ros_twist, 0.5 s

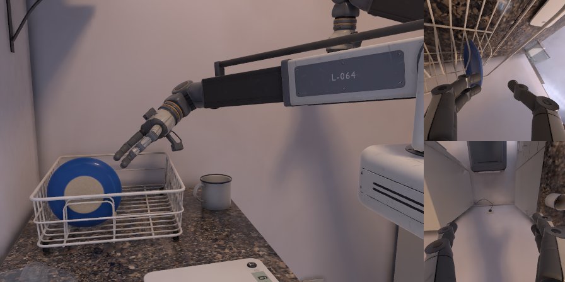R 574 64 329, 0 0 -100, 0 100 0, 126, tips 0 -75 146, 12 74 147, -12 74 147. L 465 640 183, -59 64 -49, -81 -42 41, 46, tips 0 32 146, 12 -31 147, -12 -31 147. Camera -417 645 372, 96 -21 -18, -22 -98 0

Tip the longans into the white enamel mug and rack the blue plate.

right_twist: {linear: {x: 0.000, y: 0.000, z: 0.000}, angular: {x: 0.00, y: 0.00, z: 0.00}}
right_gripper: {position: 0.126}
right_thumb: {thumb_x: 0.000, thumb_y: 0.000, thumb_z: 0.000}
right_index: {index_x: 0.000, index_y: 0.000, index_z: 0.000}
right_middle: {middle_x: 0.000, middle_y: 0.000, middle_z: 0.000}
left_twist: {linear: {x: 0.004, y: -0.068, z: 0.057}, angular: {x: 0.00, y: 0.00, z: 0.00}}
left_gripper: {position: 0.046}
left_thumb: {thumb_x: 0.000, thumb_y: 0.000, thumb_z: 0.000}
left_index: {index_x: 0.000, index_y: 0.000, index_z: 0.000}
left_middle: {middle_x: 0.000, middle_y: 0.000, middle_z: 0.000}
